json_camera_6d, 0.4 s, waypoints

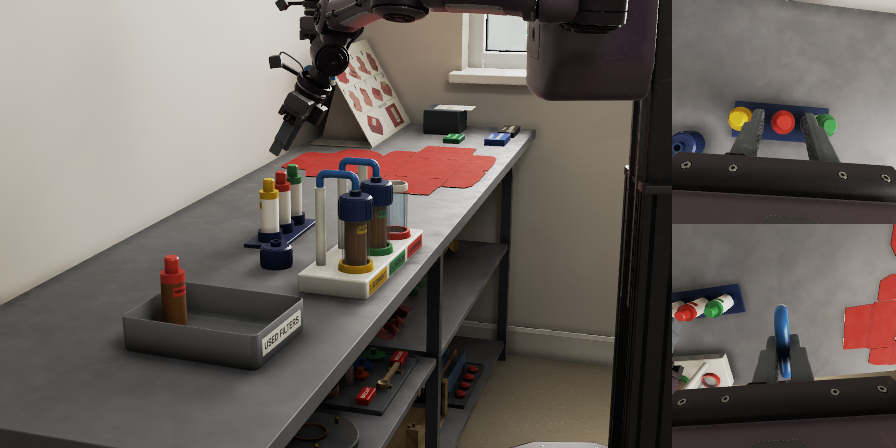R -34 -325 2195, 1 96 27, 36 -25 90, 11. L -109 -154 2021, -46 80 38, 31 -26 91, 42. Base. Camera 582, -1 -96 -27
{"right": {"position": [-0.034, -0.325, 2.195], "rotation": [-0.934, -0.086, 0.346, 0.356, -0.254, 0.899], "gripper": 0.011}, "left": {"position": [-0.109, -0.154, 2.021], "rotation": [-0.830, -0.542, 0.128, 0.311, -0.260, 0.914], "gripper": 0.042}, "base": [0.000, 0.000, 0.000]}

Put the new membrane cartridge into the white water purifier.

{"right": {"position": [-0.034, -0.325, 2.195], "rotation": [-0.934, -0.086, 0.346, 0.356, -0.254, 0.899], "gripper": 0.000}, "left": {"position": [-0.108, -0.100, 2.038], "rotation": [-0.824, -0.550, 0.134, 0.319, -0.256, 0.913], "gripper": 0.042}, "base": [0.000, 0.000, 0.000]}
